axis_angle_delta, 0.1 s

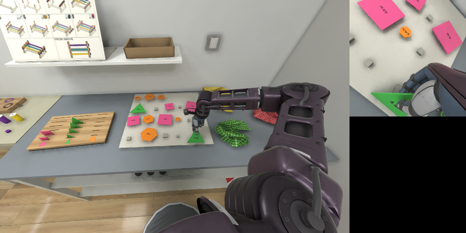R 384 -304 61, -46 22 -86, 78 -38 -51, 6, tips 13 28 104, 20 47 105, 5 47 105, -9 34 55, -18 32 50. Base. Head -28 47. Camera 121 -40 558, 60 -32 -73, -47 -88 0

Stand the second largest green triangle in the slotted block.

position: 0.0 0.0 -0.1; rotation: -0.07 0.99 0.13 0.1; gripper: 0.0; thumb: 0.0 0.5 0.0; index: 0.0 -0.4 0.0; middle: 0.0 -0.4 0.0; ring: 0.0 0.0 0.0; little: 0.0 0.0 0.0
base: 0.0 0.0 0.0
head: -0.1 0.0
